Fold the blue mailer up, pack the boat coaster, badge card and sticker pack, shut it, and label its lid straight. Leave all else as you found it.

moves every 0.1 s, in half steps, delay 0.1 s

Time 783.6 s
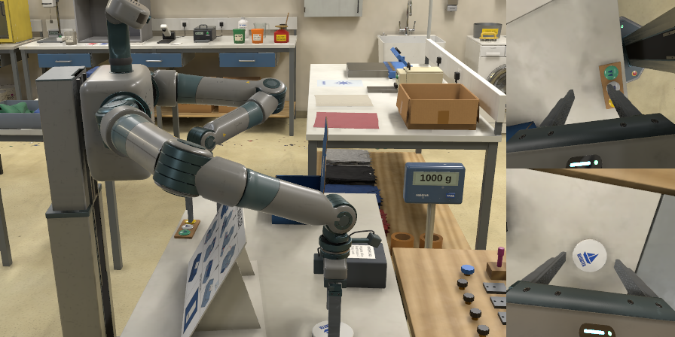C519 R541700548500600500491500400120e463600534 L458700691499600501402499517082e511614755

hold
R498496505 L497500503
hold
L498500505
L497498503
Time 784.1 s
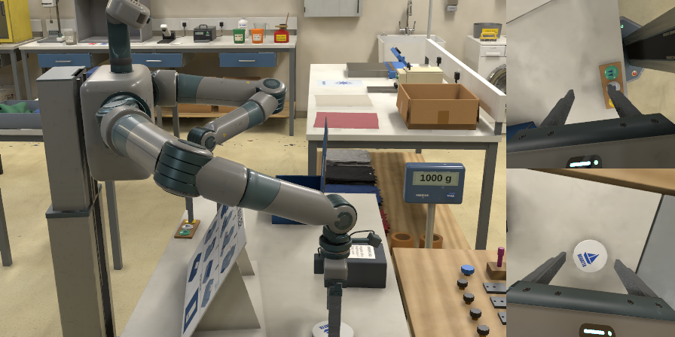C519 R541700548500600500491500400120e463600534 L458700691499600501402499517082e510614755

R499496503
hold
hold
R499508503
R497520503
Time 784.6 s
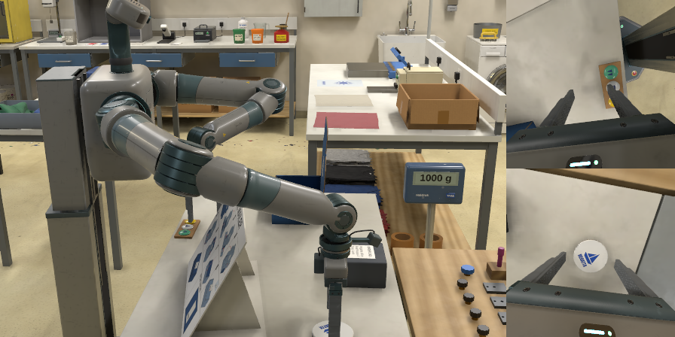C519 R541700548500600500491500400120e463600534 L458700692499600501402499517082e510614755

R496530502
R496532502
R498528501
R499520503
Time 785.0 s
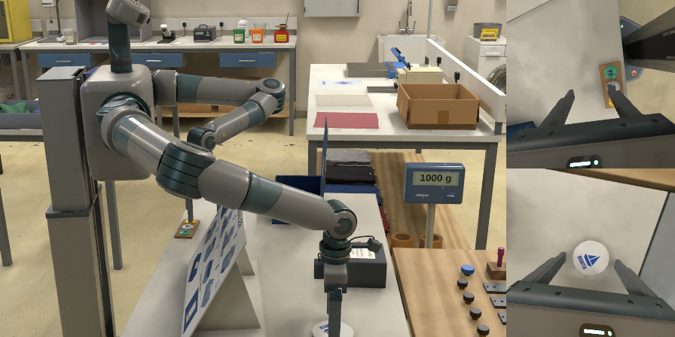C519 R541705549500600500491500400120e464602535 L458700692499600501402499517082e510614755

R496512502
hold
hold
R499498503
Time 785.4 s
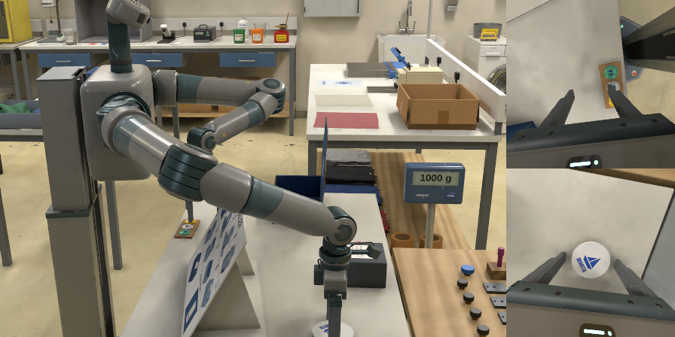C519 R541708549500600500491500400120e465603535 L458700692499600501402499517082e510614755

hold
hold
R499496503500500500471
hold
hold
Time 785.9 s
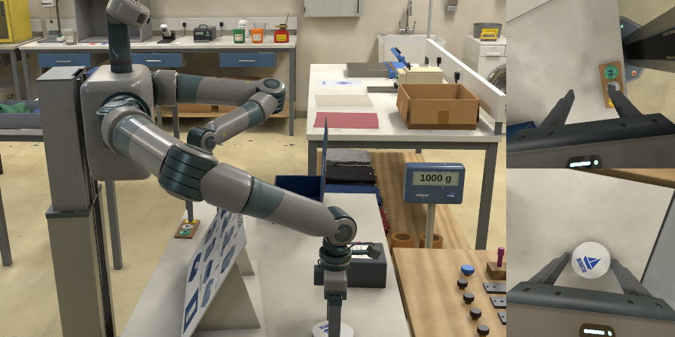C519 R541708549500600500491500400094e465603535 L458700692499600501402499517082e510614755

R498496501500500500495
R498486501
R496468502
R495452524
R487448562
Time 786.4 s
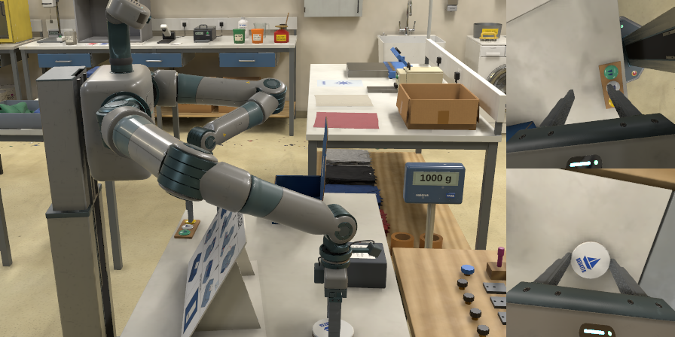C519 R541705549500600500491500400094e465603535 L458700691499600501402499517082e510614755

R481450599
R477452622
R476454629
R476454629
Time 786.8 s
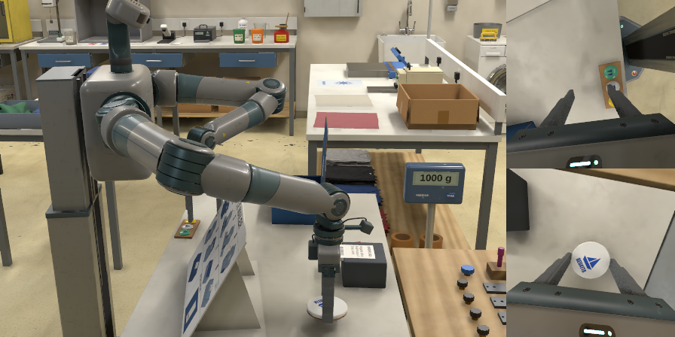C519 R538698564500600500491500400094e464600535 L458700692499600501402499517082e510614755

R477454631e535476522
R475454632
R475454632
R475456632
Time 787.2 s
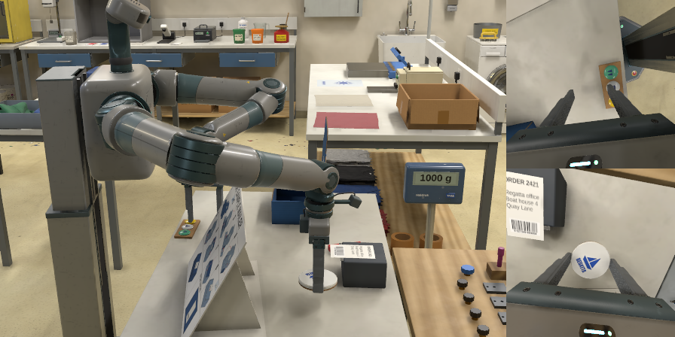C519 R535691585500600500491500400094e468596538 L458700692499600501402499517082e510614755

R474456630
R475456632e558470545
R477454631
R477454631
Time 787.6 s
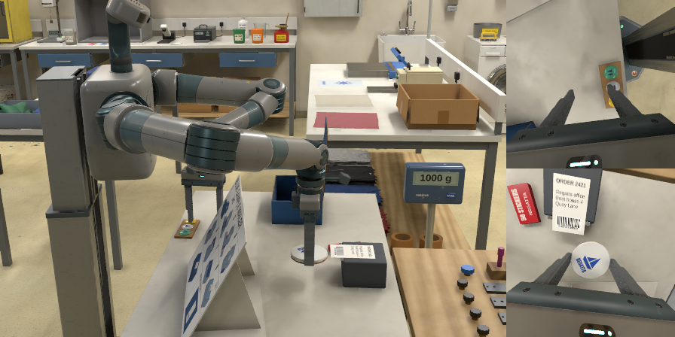C519 R532684606500600500491500400094e476593544 L458700692499600501402499517082e510614755

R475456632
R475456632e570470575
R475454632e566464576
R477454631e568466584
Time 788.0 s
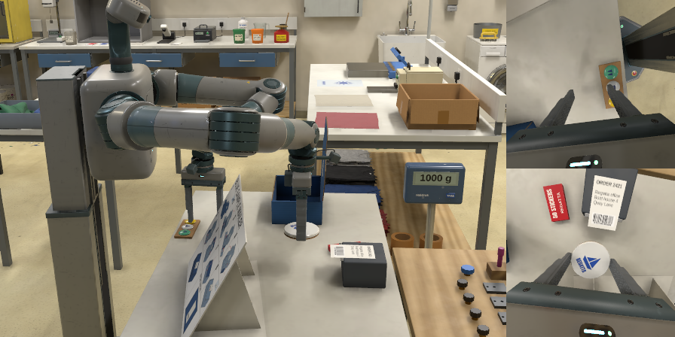C519 R528677627500600500491500400094e487588554 L458700692499600501402499517082e510614755

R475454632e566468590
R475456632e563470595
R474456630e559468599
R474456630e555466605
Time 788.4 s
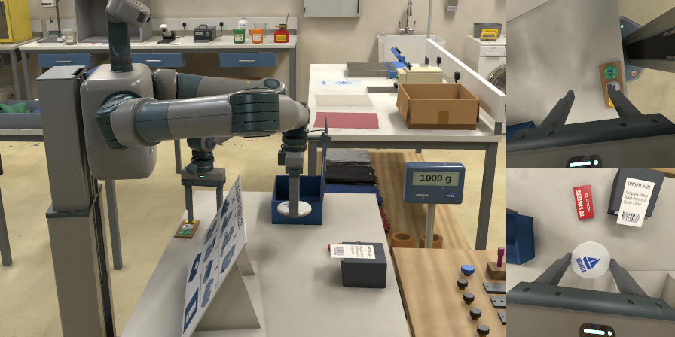C519 R525670648500600500491500400094e498582568 L458700692499600501402499517082e510614755

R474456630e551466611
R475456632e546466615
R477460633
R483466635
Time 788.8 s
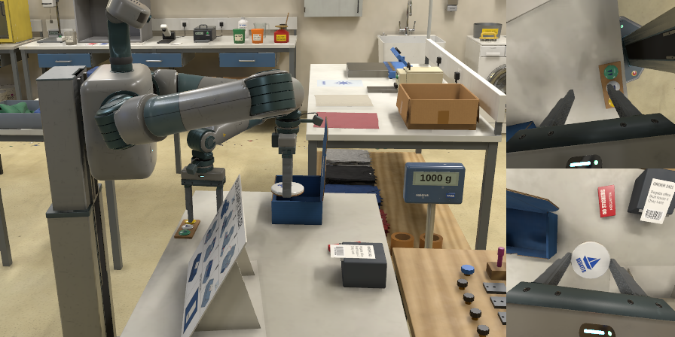C519 R521664668500600500491500400094e507576586 L458700692499600501402499517082e510614755

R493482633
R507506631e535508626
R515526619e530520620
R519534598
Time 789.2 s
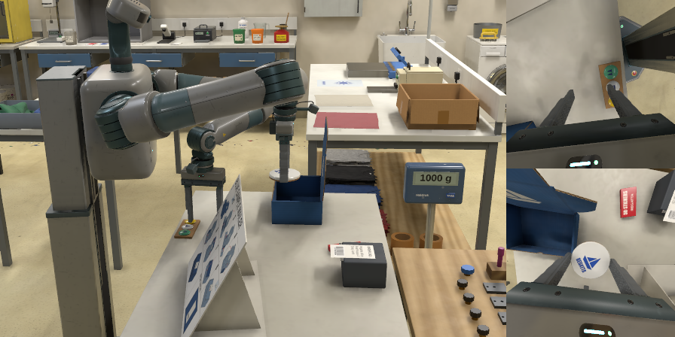C519 R521662690499600500491499400094e513573606 L458700692499600501402499517082e510614754

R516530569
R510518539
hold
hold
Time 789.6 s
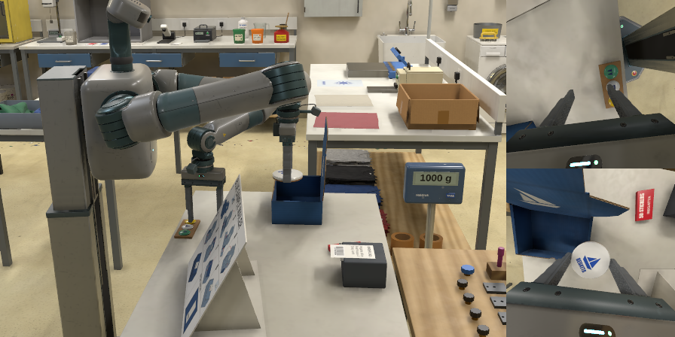C519 R524667701499600500491500400094e516577619 L458700692499600501402499517082e510614754

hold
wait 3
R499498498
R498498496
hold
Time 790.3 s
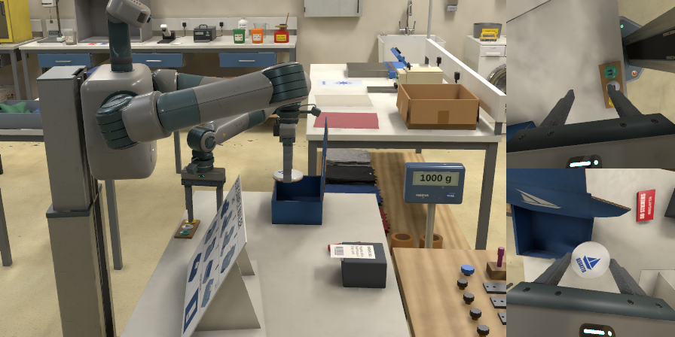C519 R524667701500600500491500400094e516577620 L458700692499600501402499517082e510614755

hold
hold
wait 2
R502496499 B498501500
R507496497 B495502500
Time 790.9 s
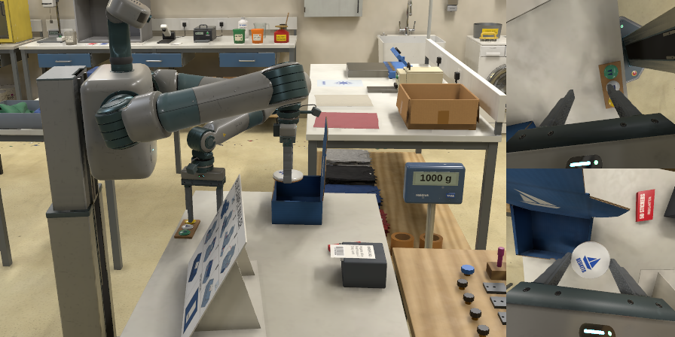C519 R524667701500600500491500400094e516577619 L458700692499600501402499517082e510614755

R514496496 B492502500
R520496496 B490503500
R526498494 B488504500
R532498493 B487504500
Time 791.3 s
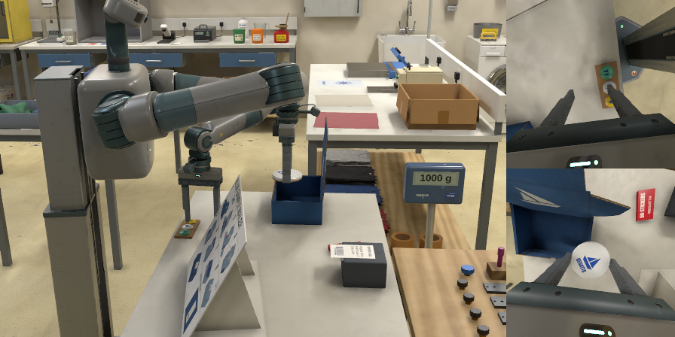C519 R523667701500600500491500400094e513578619 L455700692499600501402499517082e507614755

R534498492 B487504500
R536498492 B486504500
R537498491 B486504499
R535498490499500498500 B486504500
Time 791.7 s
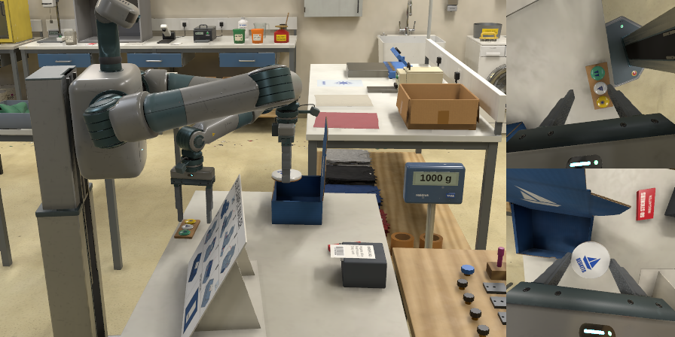C519 R523667701499600500491500400094e507579620 L449700694499600501402499517082e501614757

R535496490 B487505500
R532498493 B488504500
R528498495 B490503500
R522498495 B492502500
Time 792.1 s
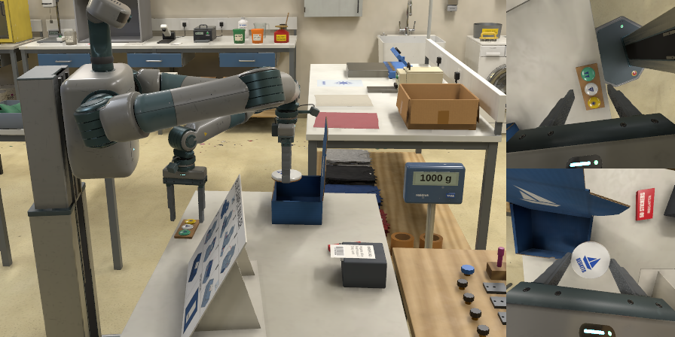C519 R523667701500600500491500400094e502580621 L443700695499600501402499517082e496614758

R517498495 B494502500
hold
R504498498 B499501500
hold
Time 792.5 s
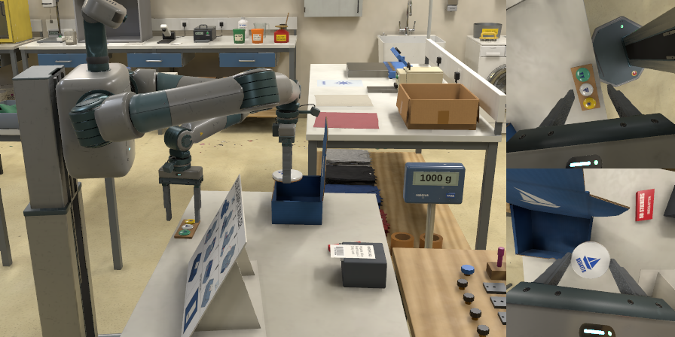C519 R523667701500600500491500400094e499581621 L441700696499600501402499517082e493614759

hold
hold
R510512535 L507508497499494498500
R525528570 L516518496497490499500
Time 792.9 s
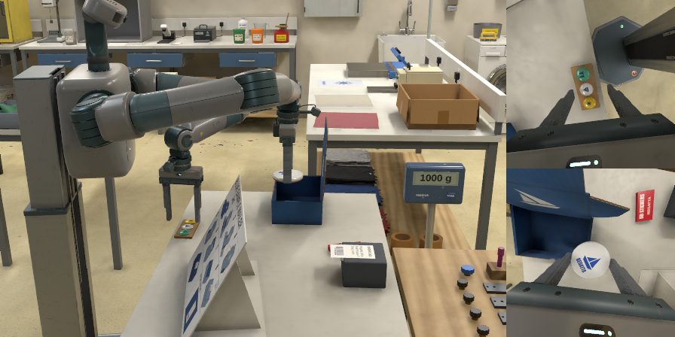C519 R524667701500600500491500400094e499581622 L441700696499600501402499517082e493614759

R535544600 L516530498497490499500
R538552608 L512536502
R534566596 L504534500
R527582575 L500526500
